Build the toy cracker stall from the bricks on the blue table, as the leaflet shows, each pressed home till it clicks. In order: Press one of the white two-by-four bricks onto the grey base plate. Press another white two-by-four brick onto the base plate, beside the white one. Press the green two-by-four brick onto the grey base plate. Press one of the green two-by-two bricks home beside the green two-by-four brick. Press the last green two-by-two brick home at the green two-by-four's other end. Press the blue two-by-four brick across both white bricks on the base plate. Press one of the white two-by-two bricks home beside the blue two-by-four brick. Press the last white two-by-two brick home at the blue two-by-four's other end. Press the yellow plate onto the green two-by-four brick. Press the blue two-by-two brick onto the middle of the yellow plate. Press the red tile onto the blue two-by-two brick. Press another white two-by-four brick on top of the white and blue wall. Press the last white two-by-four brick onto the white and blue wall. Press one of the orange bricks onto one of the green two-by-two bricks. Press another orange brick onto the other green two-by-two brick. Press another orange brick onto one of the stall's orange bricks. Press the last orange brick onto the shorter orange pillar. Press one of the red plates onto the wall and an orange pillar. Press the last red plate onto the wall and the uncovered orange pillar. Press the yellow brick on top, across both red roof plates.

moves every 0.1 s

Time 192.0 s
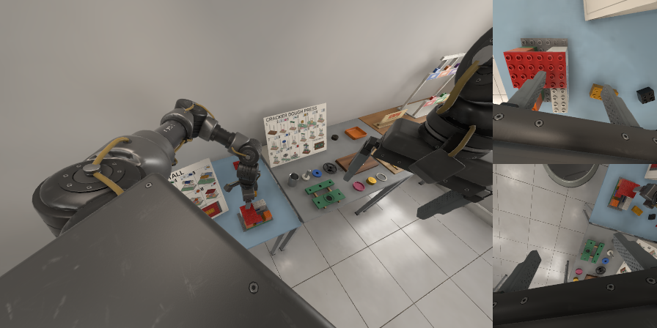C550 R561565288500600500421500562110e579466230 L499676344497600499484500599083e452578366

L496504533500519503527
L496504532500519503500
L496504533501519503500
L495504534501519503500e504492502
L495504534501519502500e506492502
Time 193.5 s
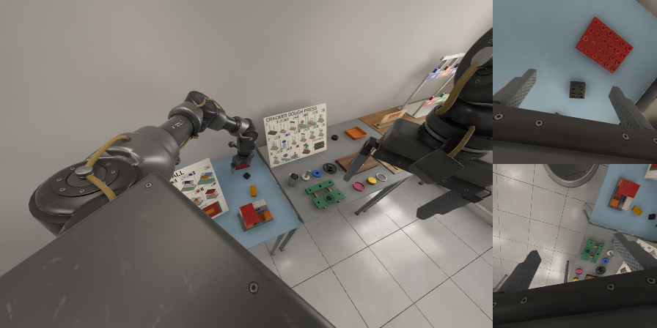C550 R561566288500600500421500562110e579466230 L491683400488598515579500561110e460573367

L497505534503519502500
L497506533502518501500
L497507530502517501500
L498508524503514501500
L498509518502509500500
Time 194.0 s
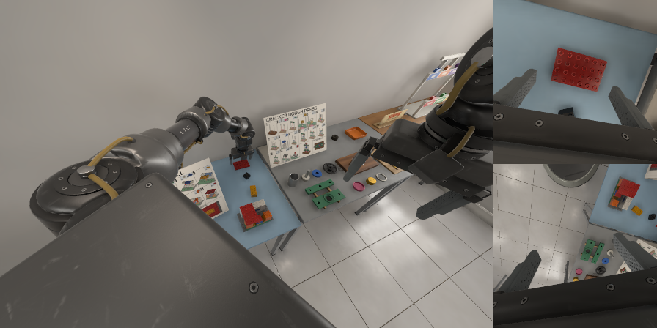C550 R561566288500600500421500562110e579466230 L490687415491597522594500535110e465577365

L499509512501505500500
L500506506
hold
L500500500
hold
L500501500
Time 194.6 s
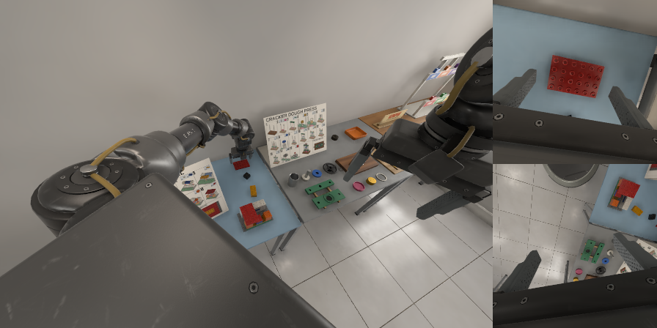C550 R561566288500600500421500562110e579466230 L490689417492597523595500533110e468580364

L501508500
L502516501
L502522501
L501523500
L500517500
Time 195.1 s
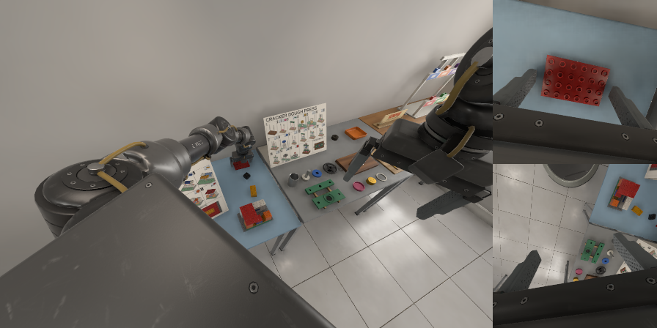C550 R561566288500600500421500562110e579466230 L490698418492597522595500533110e474590358

L500509500
hold
hold
hold
L500500500500500500471
hold
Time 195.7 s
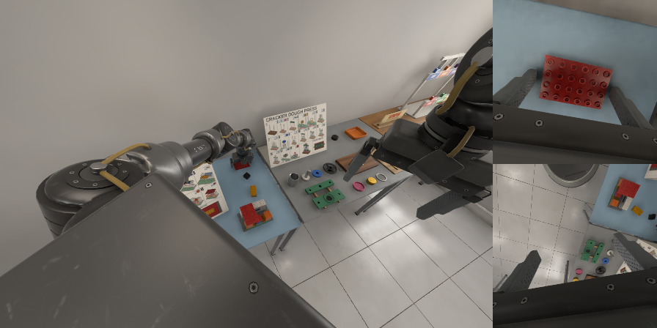C550 R561566288500600500421500562110e579466230 L490699418492597523595500533110e476594356

hold
hold
hold
hold
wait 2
L500491499
